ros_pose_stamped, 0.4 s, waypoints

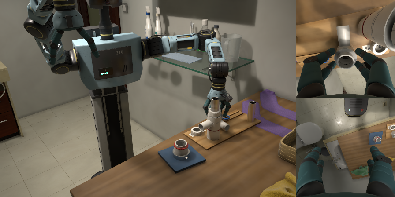R 504 -199 467, 0 0 -100, 0 100 0, 112, tips 19 -66 131, 19 66 131, -19 66 131, -19 -66 131. L 431 389 74, 0 0 -100, 1 -100 0, 46, tips 19 30 131, 19 -31 131, -19 -31 131, -19 31 131. Base. Camera 1313 -256 680, -85 30 -43, 36 93 -6
right_pose: {position: {x: 0.5037, y: -0.1986, z: 0.4670}, orientation: {x: 0.000, y: -1.000, z: 0.000, w: 0.001}}
right_gripper: {position: 0.1117}
right_thumb: {thumb_x: 0.0186, thumb_y: -0.0659, thumb_z: 0.1312}
right_index: {index_x: 0.0186, index_y: 0.0657, index_z: 0.1312}
right_middle: {middle_x: -0.0186, middle_y: 0.0657, middle_z: 0.1312}
right_ring: {ring_x: -0.0186, ring_y: -0.0657, ring_z: 0.1312}
left_pose: {position: {x: 0.4309, y: 0.3886, z: 0.0737}, orientation: {x: -1.000, y: -0.006, z: 0.000, w: 0.001}}
left_gripper: {position: 0.0456}
left_thumb: {thumb_x: 0.0186, thumb_y: 0.0304, thumb_z: 0.1312}
left_index: {index_x: 0.0186, index_y: -0.0313, index_z: 0.1314}
left_middle: {middle_x: -0.0186, middle_y: -0.0312, middle_z: 0.1311}
left_ring: {ring_x: -0.0186, ring_y: 0.0313, ring_z: 0.1313}
base: {forward: 0.0000, left: 0.0000, turn_left: 0.000}

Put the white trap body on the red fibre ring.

right_pose: {position: {x: 0.5037, y: -0.1985, z: 0.4670}, orientation: {x: 0.000, y: -1.000, z: 0.000, w: 0.001}}
left_pose: {position: {x: 0.4309, y: 0.3886, z: 0.0738}, orientation: {x: -1.000, y: -0.006, z: 0.000, w: 0.001}}
left_gripper: {position: 0.0211}
left_thumb: {thumb_x: 0.0187, thumb_y: 0.0048, thumb_z: 0.1226}
left_index: {index_x: 0.0186, index_y: 0.0063, index_z: 0.1169}
left_middle: {middle_x: -0.0186, middle_y: 0.0066, middle_z: 0.1168}
left_ring: {ring_x: -0.0186, ring_y: -0.0064, ring_z: 0.1160}
